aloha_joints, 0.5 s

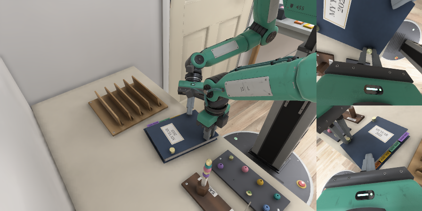R joints -29 1 13 114 58 -55 111, 386 -231 40, 65 52 -56, 62 -78 0, 0. L joints 78 -7 -129 86 78 -53 -166, 415 -109 40, 0 0 -100, -100 -4 0, 17. Torso joints 768. Base. Camera 851 152 617, -46 -58 -67, -77 64 -2
[1.366, -0.129, -2.244, 1.506, 1.362, -0.925, -2.900, 0.16, -0.513, 0.025, 0.225, 1.981, 1.020, -0.952, 1.935, 0.00, 0.768, 0.000, 0.000, 0.000]

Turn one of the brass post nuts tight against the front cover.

[1.362, -0.127, -2.234, 1.507, 1.359, -0.929, -2.844, 0.25, -0.510, 0.024, 0.222, 1.976, 1.008, -0.955, 1.941, 0.00, 0.767, 0.000, 0.000, 0.000]
